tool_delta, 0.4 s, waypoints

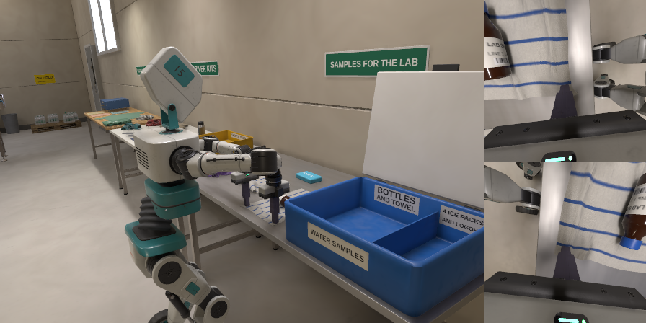R 97 673 1376, -1 100 0, 85 0 53, 0. L -23 673 1574, 0 100 0, -85 0 -53, 0. Base. Camera 687, -2 28 96, 100 7 0

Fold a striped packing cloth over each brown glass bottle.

R499503502500500500501 L500496501500500500502 B500500500
